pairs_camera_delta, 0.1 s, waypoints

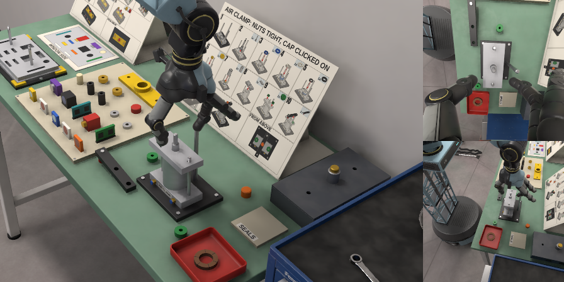R -65 -25 1353, -10 73 67, 81 -34 49, 67, tips 0 -46 176, 30 119 162, 0 44 178, -30 122 159. Base. Camera 981, 4 -80 -60

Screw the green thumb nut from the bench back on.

position x=-26 y=-28 z=+38 rotation rx=+0.0 ry=-0.2 rz=+0.3 grip=-19 thumb thumb_x=+0 thumb_y=+11 thumb_z=+0 index index_x=+0 index_y=+4 index_z=-4 middle middle_x=+0 middle_y=-11 middle_z=+0 ring ring_x=+0 ring_y=+3 ring_z=-3 | base forward=+0 left=+0 turn_left=+0.0
